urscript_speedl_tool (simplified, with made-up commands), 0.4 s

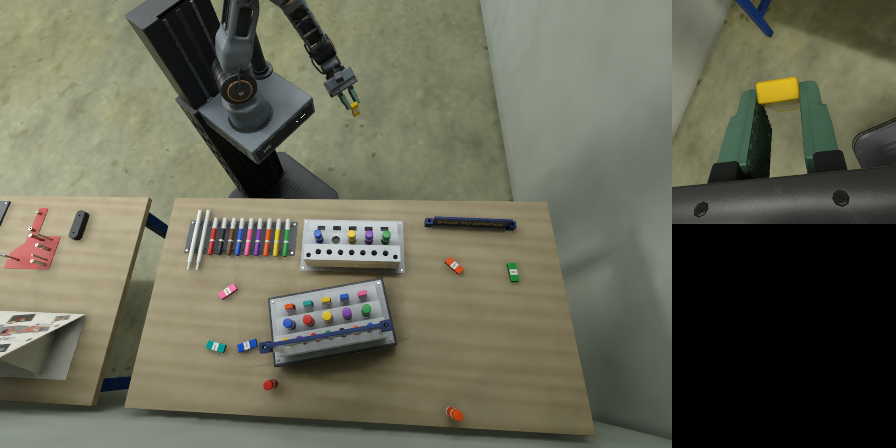R -3 918 813, 48 65 -60, -85 16 -51, 23. Base. Camera 1934, -6 92 38, 100 6 0

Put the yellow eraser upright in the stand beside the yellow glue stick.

speedl(in_tool([-0.002, -0.002, -0.003, 0.00, 0.00, 0.00]), a=5)
rq_move(255)
set_base([-0.072, 0.002, -0.144])
